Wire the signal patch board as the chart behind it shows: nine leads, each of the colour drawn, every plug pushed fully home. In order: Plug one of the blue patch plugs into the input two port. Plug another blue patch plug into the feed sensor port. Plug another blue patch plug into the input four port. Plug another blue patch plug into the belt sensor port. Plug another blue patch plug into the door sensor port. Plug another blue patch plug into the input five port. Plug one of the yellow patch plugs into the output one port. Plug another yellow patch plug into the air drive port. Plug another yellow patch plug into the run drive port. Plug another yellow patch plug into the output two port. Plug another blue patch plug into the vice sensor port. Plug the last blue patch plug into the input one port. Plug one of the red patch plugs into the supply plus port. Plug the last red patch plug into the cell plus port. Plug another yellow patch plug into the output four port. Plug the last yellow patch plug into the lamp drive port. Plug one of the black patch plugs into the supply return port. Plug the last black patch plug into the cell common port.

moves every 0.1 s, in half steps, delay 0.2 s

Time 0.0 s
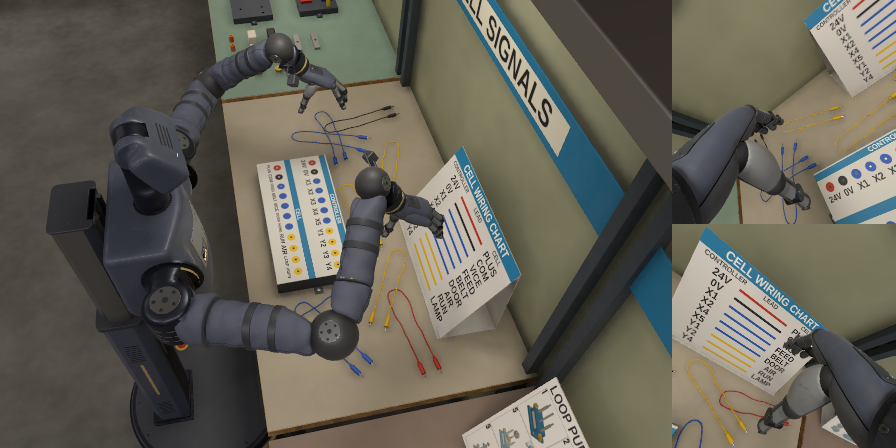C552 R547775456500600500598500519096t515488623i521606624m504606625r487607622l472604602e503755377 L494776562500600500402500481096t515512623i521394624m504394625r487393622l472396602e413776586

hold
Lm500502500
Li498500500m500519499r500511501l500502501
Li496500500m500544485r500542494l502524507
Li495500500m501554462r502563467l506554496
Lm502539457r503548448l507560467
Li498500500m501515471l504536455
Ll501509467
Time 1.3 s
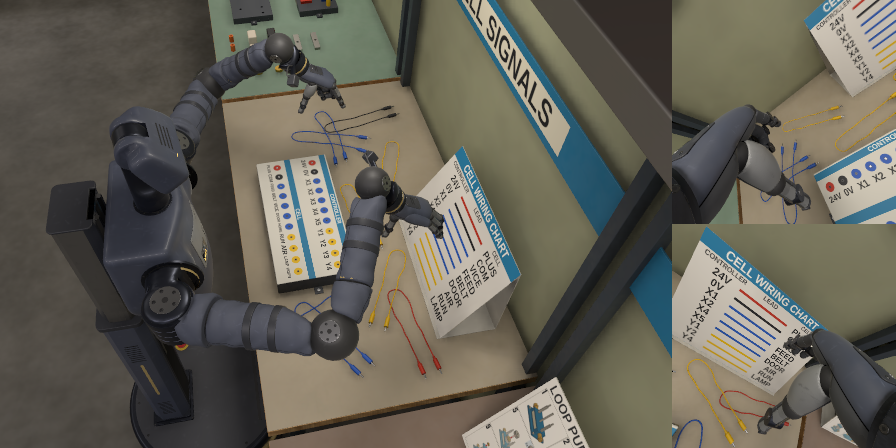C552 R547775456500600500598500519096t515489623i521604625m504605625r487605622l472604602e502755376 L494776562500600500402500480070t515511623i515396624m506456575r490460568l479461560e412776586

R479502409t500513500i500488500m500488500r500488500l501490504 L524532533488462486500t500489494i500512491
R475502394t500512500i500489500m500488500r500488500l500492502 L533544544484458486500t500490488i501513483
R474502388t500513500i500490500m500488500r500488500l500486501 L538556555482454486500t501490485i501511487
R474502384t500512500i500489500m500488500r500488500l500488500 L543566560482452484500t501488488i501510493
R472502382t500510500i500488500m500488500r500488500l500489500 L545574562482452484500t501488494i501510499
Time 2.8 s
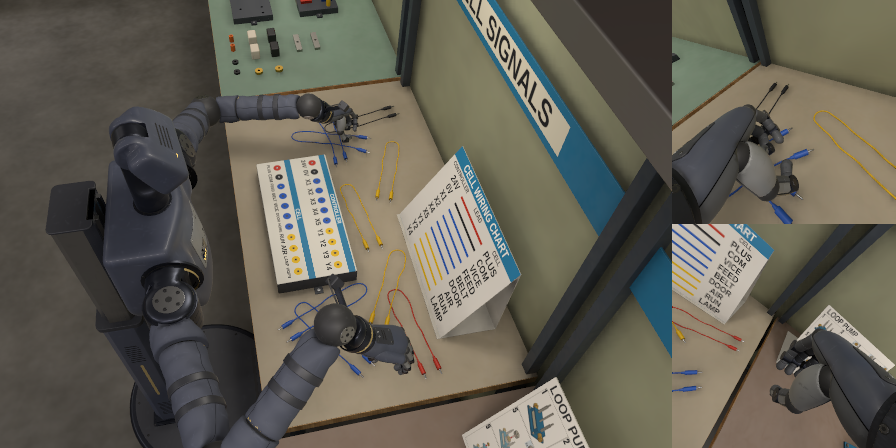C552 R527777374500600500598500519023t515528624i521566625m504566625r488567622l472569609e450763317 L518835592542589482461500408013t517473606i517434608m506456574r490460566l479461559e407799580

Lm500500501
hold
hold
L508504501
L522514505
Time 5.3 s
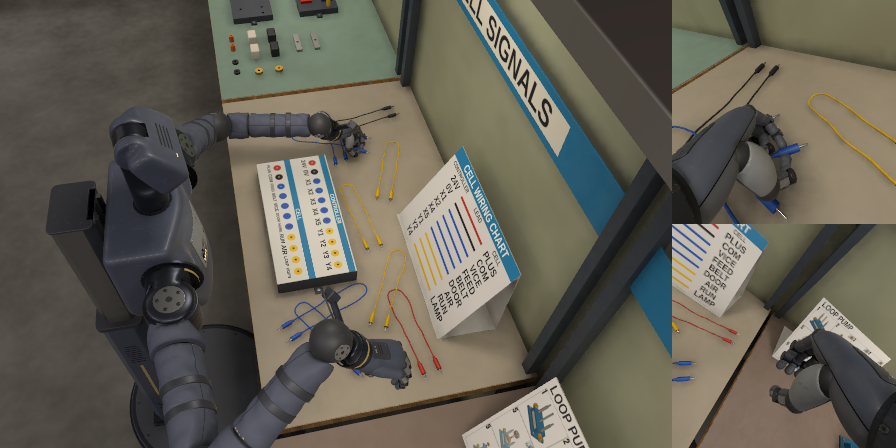C552 R527777370500600500598500519023t515528625i521566625m504566625r488567622l472569609e449763316 L525851594541589482460500408001t518467606i519444608m506457574r490460566l479461559e414807575

R500500500 Lt501490495i502509495m500500497r500500497l501500497
Lt500494497i501506497m500500497r500500497
Li501507496m500500497r500500497l501499498
Lm500500497r500500497l500500498
Lm500500497l500500498
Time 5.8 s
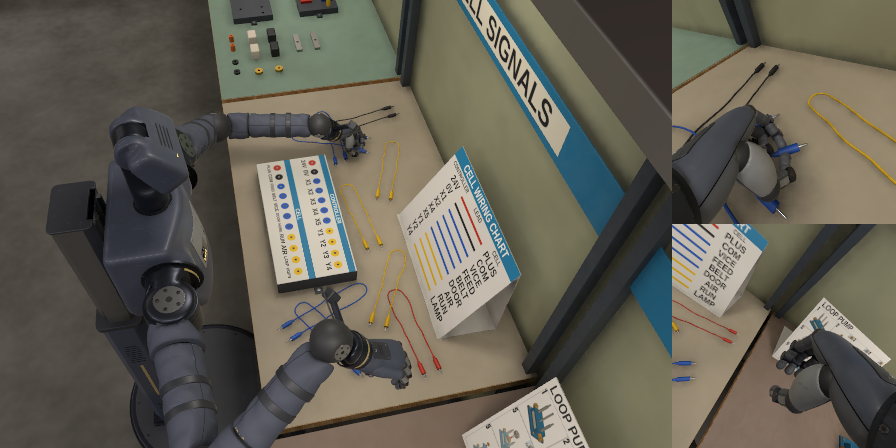C552 R527777370500600500598500519023t515528625i521566625m504566625r488567622l472569609e449763316 L525851594541589482460500408000t518465606i519444607m506456569r491460561l479460555e414807575

Lm500500497r500499497l500500498
L500488500
L500460500i501506497m500500497r499499498l500499499
L498430498502502500500
L497410494501506504500m500499498r499499499l500499499
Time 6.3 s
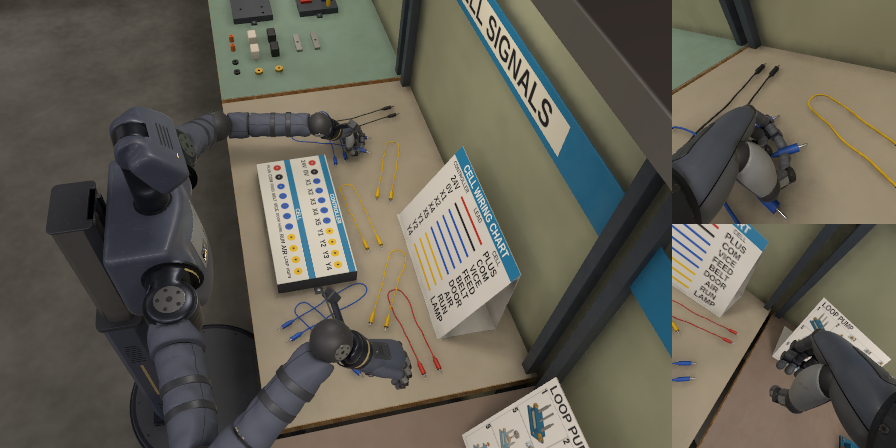C552 R527777370500600500598500519023t515528625i521566625m504566625r488567622l472569609e449763316 L525848594541589482460500408000t518465606i519444607m506456565r490459557l479460552e414806576

L493406489503514510500t501495497r500498499l500499499
L489418478506528517500t501493497i502507496
L482440470507538521500t501491496i502509495
L480456467509542523500t501491495i502509494
L480468465507544521500t501489494i501511493e501468512
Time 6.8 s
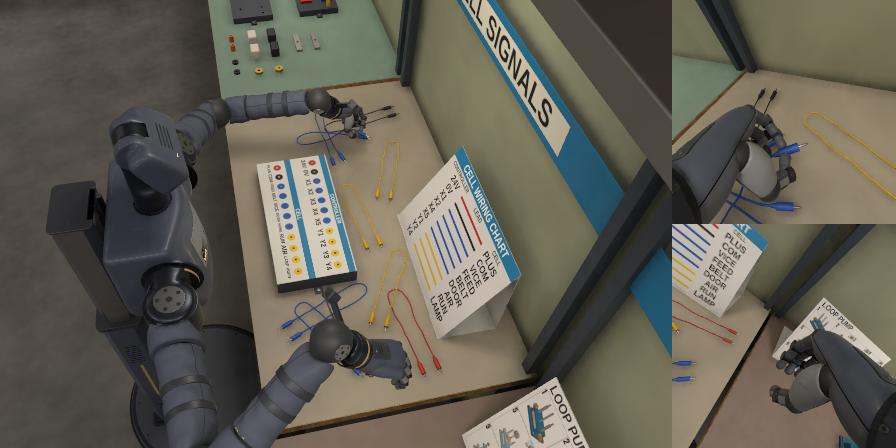C552 R527777370500600500598500519023t515528625i521566625m504566625r488567622l472569609e449763316 L522826590527594480444499417000t518465606i520444608m506455563r490457556l478459551e414796581

L478474467508544519500t501487493i501512492
L478478469508544517500t502486492i500514491
L480482469506546515500t503489494i498510494m500499500
L480486469506546513500t502494497i499506497m500499499
L480486469507546511500t501495497i501505497
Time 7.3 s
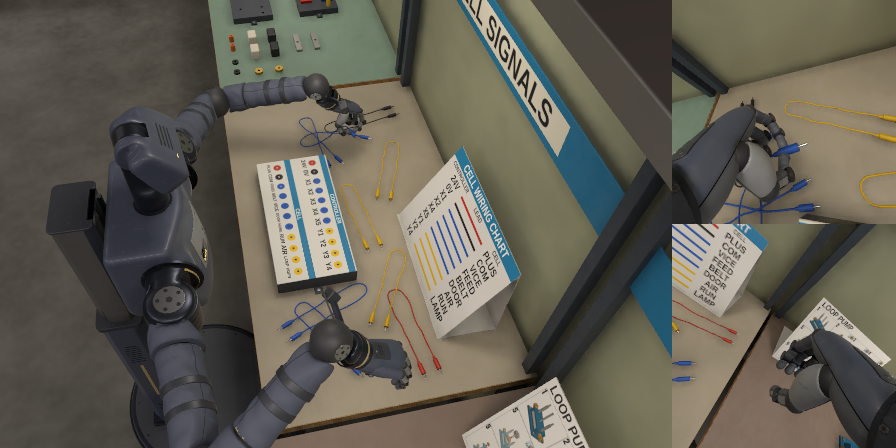C552 R527777370500600500598500519023t515528625i521566625m504566625r488567622l472569609e449763316 L515819581502598482415492447000t518465605i519445607m506455563r490457556l478459551e415789583

L480486469505548509500t501495498
L479488471505548509500m500500501
L481488473505548507500
L481488472505548505500t500493497i501507497
L481490473506548503500
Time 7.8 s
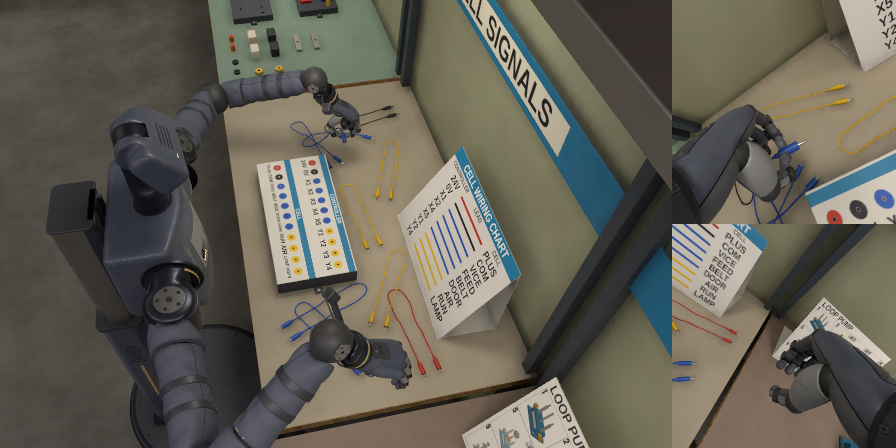C552 R527777370500600500598500519023t515528625i521566625m504566625r488567622l472569609e449763316 L509816573487599491402486489001t519465606i519444608m506455563r490457556l478459551e414787584

L483490474504548500500
L483490474504548499500
L485490476502548496500
L485492476503548494500
L487492476503546494500
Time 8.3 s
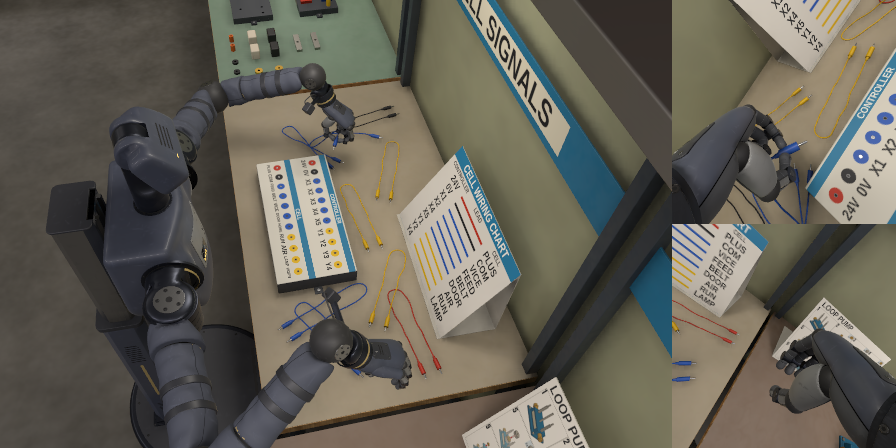C552 R527777370500600500598500519023t515528625i521566625m504566625r488567622l472569609e449763316 L504813566486599502407486533001t518465606i519444608m506454563r490457556l478459551e414786584

L487492476503546492500
L487492476501548490500
L487494478501548488500
L489494478501546488500
L489496478502546486500
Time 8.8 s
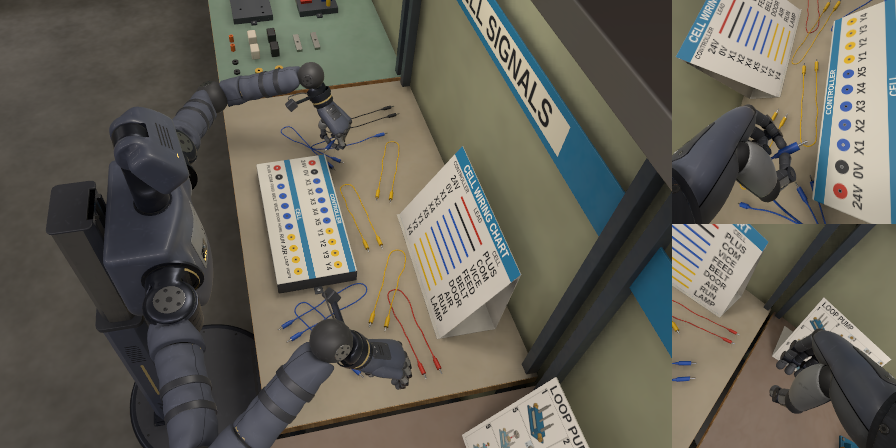C552 R527777370500600500598500519023t515528625i521566625m504566625r488567622l472569609e449763316 L501811560497600508429492570001t518465606i519444608m506454563r490457556l478459551e413787584

L491496477500546484500
L491496477500544484500i502508496
L491498477500544482500
L491500477500544480500
L493500477498542480500
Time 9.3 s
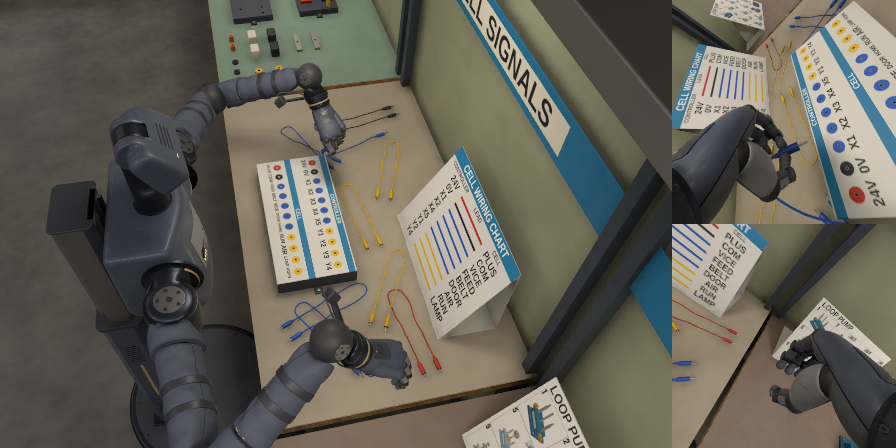C552 R527777370500600500598500519023t515528625i521566625m504566625r488567622l472569609e449763316 L499810554516598507465499594001t518465606i520445608m506454563r490457556l478459551e412788583

L493504477498542480500e494506499
L493506477497542477500
L491510477497542475500t501491496i500509494
L491514475497540473500
L493518477497540473500t501493497i501507496
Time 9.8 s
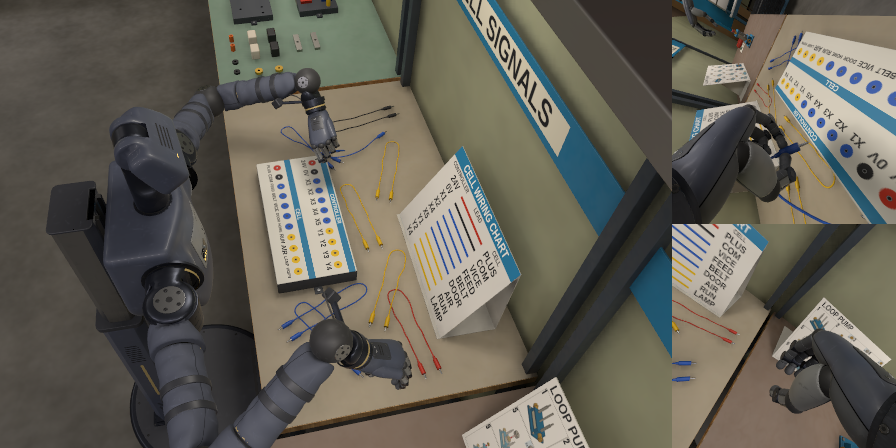C552 R527777370500600500598500519023t515528625i521566625m504566625r488567622l472569609e449763316 L497811547538592494505504600001t518465606i519445608m506454563r490457556l478459551e410791583

L493526477495540473500
L493536477495538471500
L493546477495534473500
L492550483497526477500
L495550491497516488500
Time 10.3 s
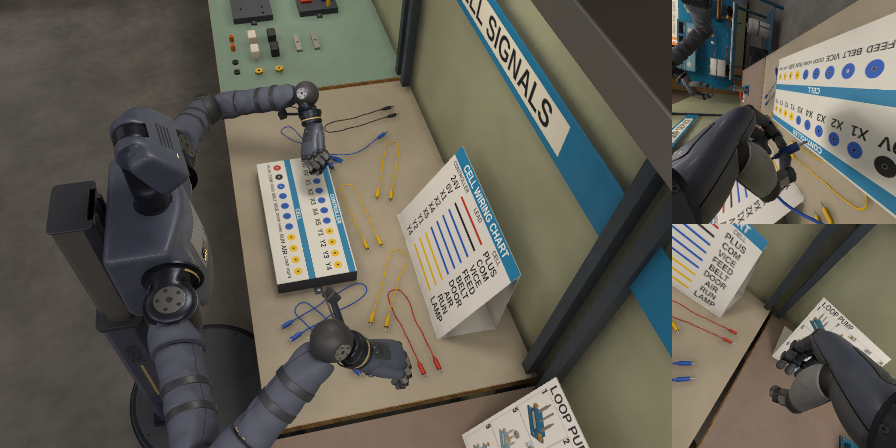C552 R527777370500600500598500519023t515528625i521566625m504566625r488567622l472569609e449763316 L496819539555580474540502591001t518465606i519445608m506454563r490457556l478459551e407797581

L499542496
L500528498500502500500
L500516500
L498508500
hold
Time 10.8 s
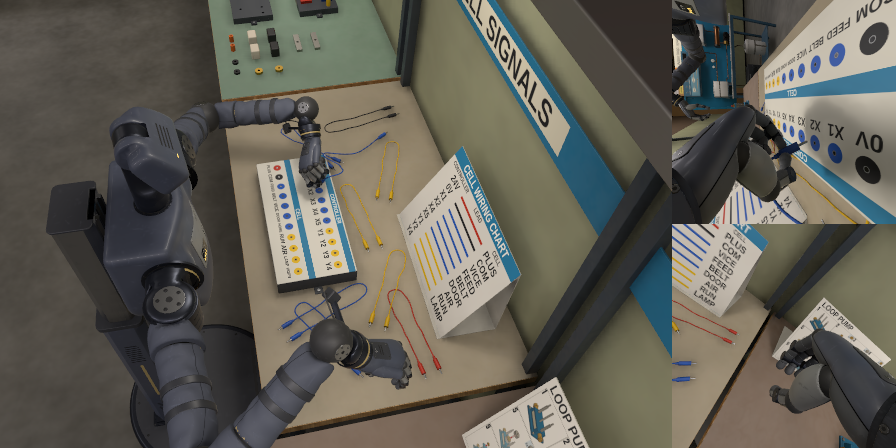C552 R527777370500600500598500519023t515528625i521566625m504566625r488567622l472569609e449763316 L495829538557576469547500588001t518465606i519445608m506454563r490457556l478459551e406802579

L500500500
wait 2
L504506500
L506510503
L506508501
L504506499500500498500
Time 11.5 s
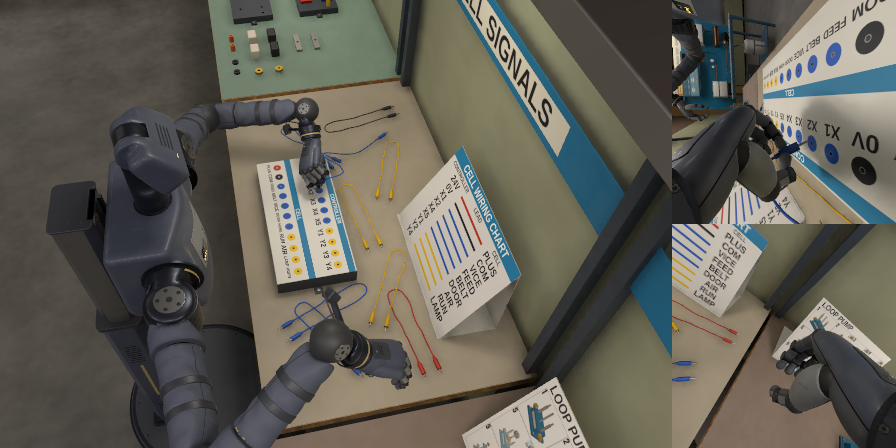C552 R527777370500600500598500519023t515528625i521566625m504566625r488567622l472569609e449763316 L496830538557576469547500588001t518465606i519445608m506454563r490457556l478459551e406803578

L502504496
L502502496
L503504494
L503506492
L505506493
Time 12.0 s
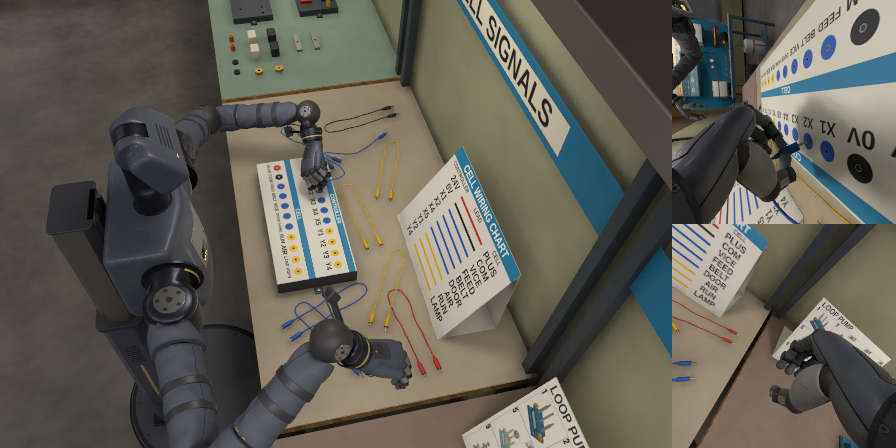C552 R527777370500600500598500519023t515528625i521566625m504566625r488567622l472569609e449763316 L497831537558576469547500588001t518465606i519445608m506454563r490457556l478459551e407804578

L505504495
L502504500
L500504504498500498500
L495500505493500489500
L491498505489500478500
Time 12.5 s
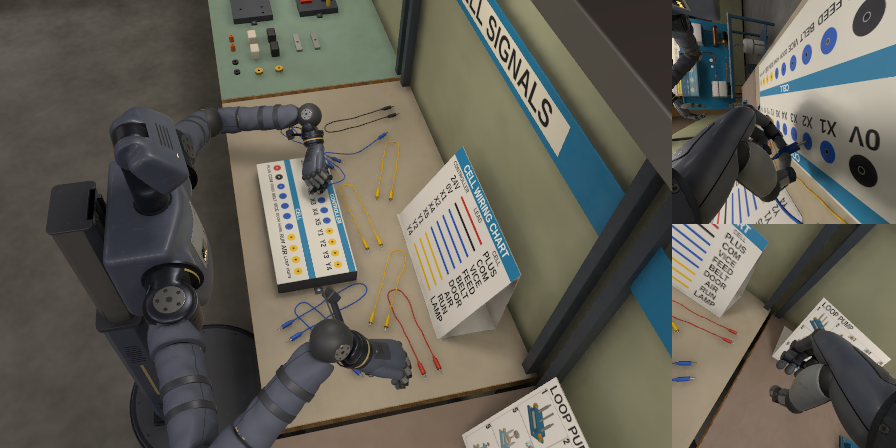C552 R527777370500600500598500519023t515528625i521566625m504566625r488567622l472569609e449763316 L498833536558575469547500588001t518465606i519445608m506454563r490457556l478459551e407805577

L488498503487500474500e456502499
L488498503487500474500t501492497i502508495e458502497
L487498504492500483500t501490496i502510494
L487500504t501492497i502508495
L487502504t501490496i502510494
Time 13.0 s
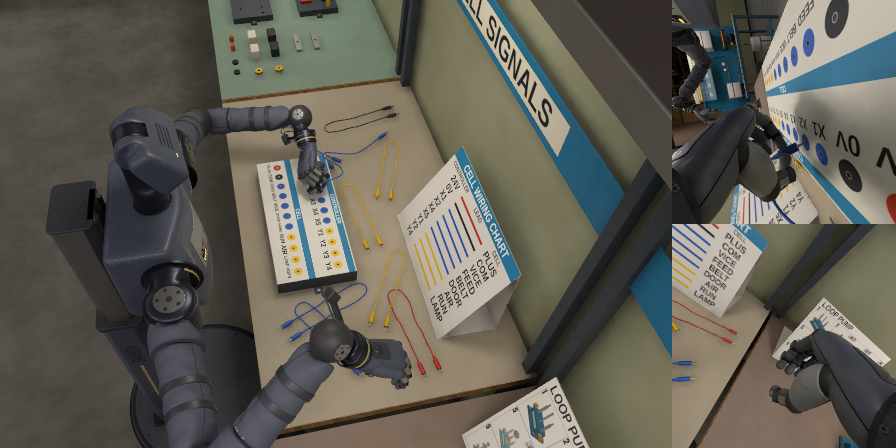C552 R527777370500600500598500519023t515528625i521566625m504566625r488567622l472569609e448763316 L496831537571559462547500588001t518465606i519445608m506454563r490457556l478459551e397805577

L487504504t502489494i503511492
L493504505t502487493i502513491
L498506502t503485492i504514490
L500506500t503484491i504516489
L500506500
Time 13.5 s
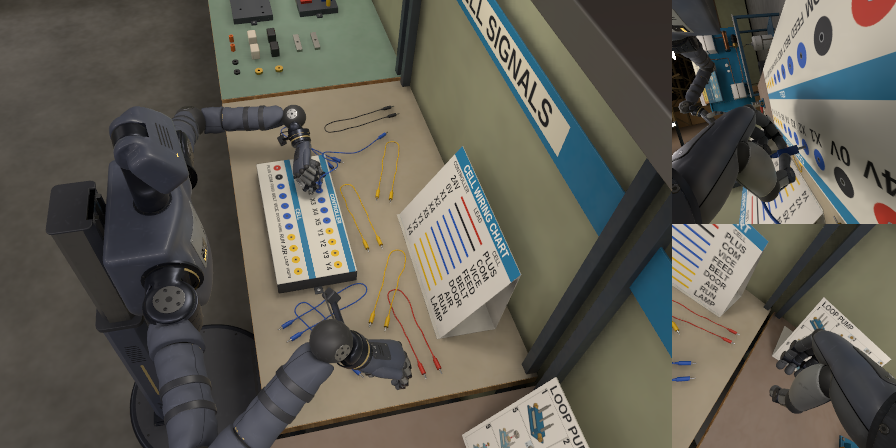C552 R527777370500600500598500519023t515528625i521566625m504566625r488567622l472569609e448763316 L493831538572558462547500588001t517465606i519444608m506454563r490457556l478459551e395805577

hold
hold
L500510500498500504500t504480488i505519485
L500516500497500506500t504479487i505520484
L498520502497500506500t504478486i505521483
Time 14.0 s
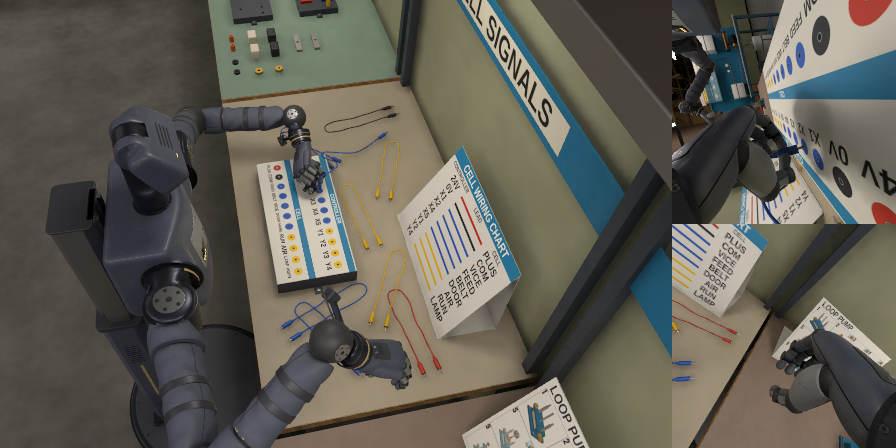C552 R527777370500600500598500519023t515528625i521566625m504566625r488567622l472569609e449763316 L494832538572558462547500588001t517465606i519444608m506454563r490457556l478459551e395805577

L498518502497500506500i505521484
L500522502497500508500
L500522502495500509500
L498522502495500509500
L498520502495500507500
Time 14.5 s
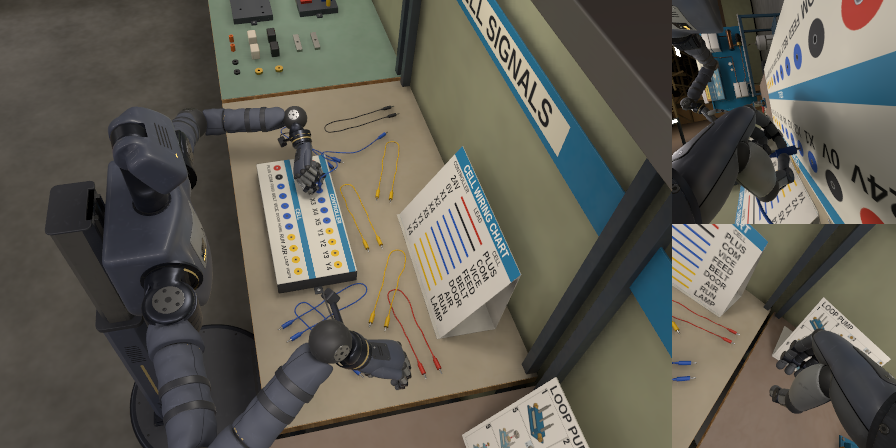C552 R526777370500600500598500519023t515528625i521566625m504566625r488567622l472569609e448763316 L493834538570560460547504588000t516465606i518444609m506454563r490457556l478459551e397806576

L498518502497500506500
L500518502497500506500
L498514502500500500500
L496512501505500495500
L498512502509500493500
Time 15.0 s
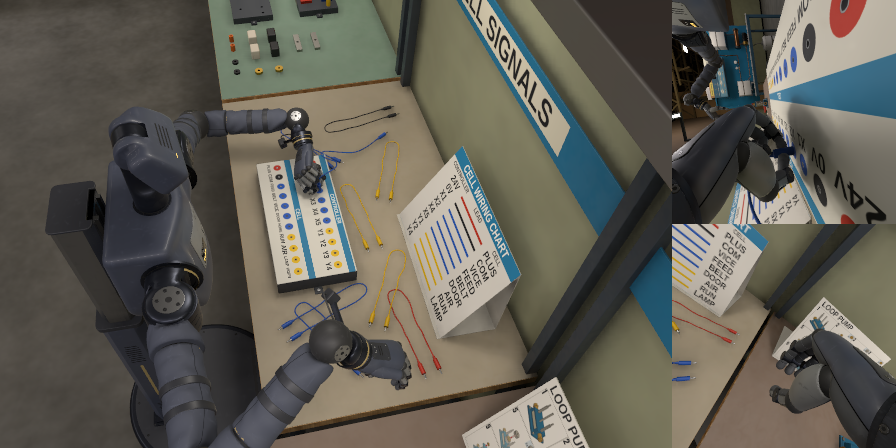C552 R527777370500600500598500519023t515528625i521566625m504566625r488567622l472569609e448763316 L493836539567561458546509588000t516465606i518444609m506454563r490457556l478459551e397807576

L500514502509502493500
L500514500502500498500
L500514498498500504500
L500512498
L500508496
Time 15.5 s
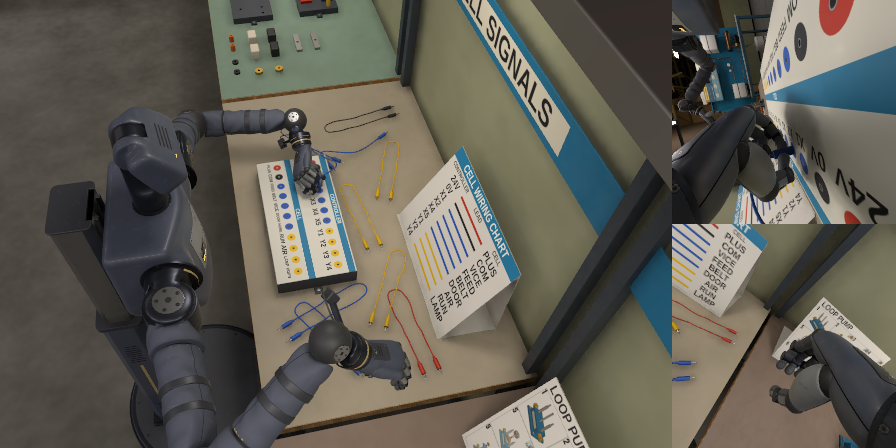C552 R526777370500600500598500519023t515528625i521566625m504566625r488567622l472569609e449763316 L493835539571559461547503588001t516465606i518444609m506454563r490457556l478459551e396807576

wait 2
L500504498500500500500t503488494i503512492
L500500500t500501500i500501500
Lt500502500i500499500
L500496500t500503501i500497500
L494472501t500504501i500496500
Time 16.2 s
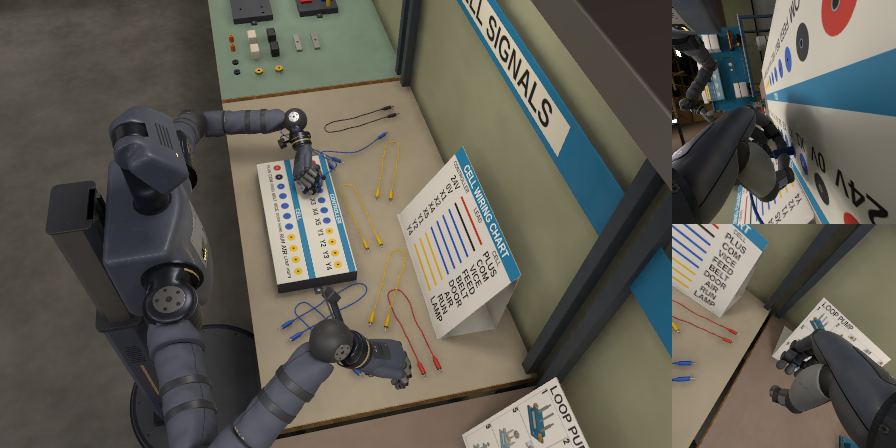C552 R527777370500600500598500519023t515528625i521566625m504566625r488567622l472569609e449763316 L493835539570560460547503588001t516466606i518444609m506454563r490457556l478459551e396807576

L487442504t500507500i499490499m500501503r500501502l500501501e488464519
L483426508m500501506r500503503l501503503
L483422508500500502500t501502499m500500506r500502506l501502505
L483422508i500499500m500500506r500501504
L485428508t501499500m500501505l500500502e490460515
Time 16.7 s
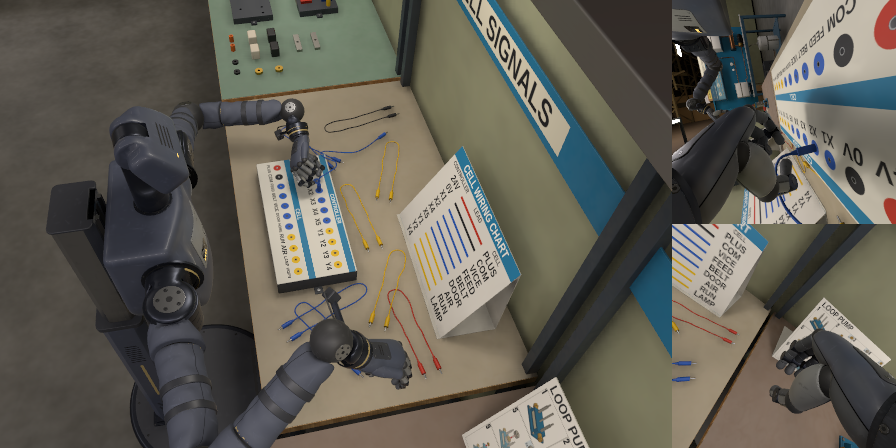C552 R527777370500600500598500519023t515528625i521566625m504566625r488567622l472569609e449763316 L490823540570560461547503588014t516474606i518434608m506456567r490460559l479461553e393798580

L489456505m500501504r500500502l500500502
L496484501
Lr500500502l500500502
Lr500500502l500500502
Lr500500502
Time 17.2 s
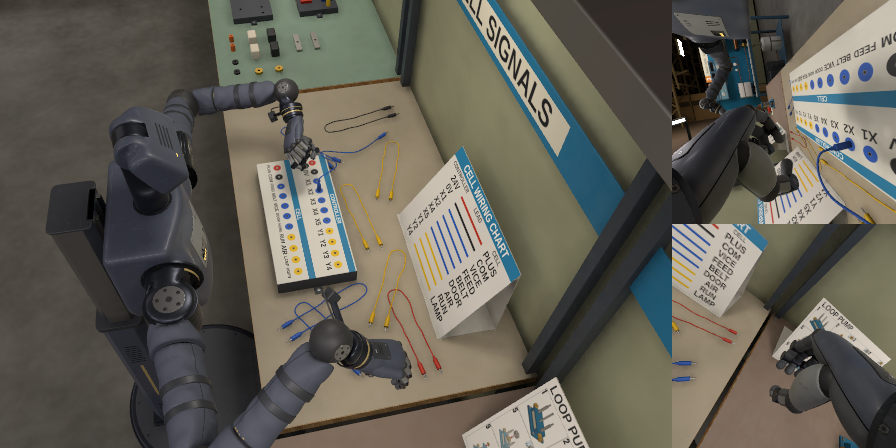C552 R527777370500600500598500519023t515528625i521566625m504566625r488567622l472569609e449763316 L487810541569560461547504588013t517473606i518433608m506456574r490460563l479461557e392793582

Lr500500502
B504500500
B517500500
B531500500
B539500500
B536500500
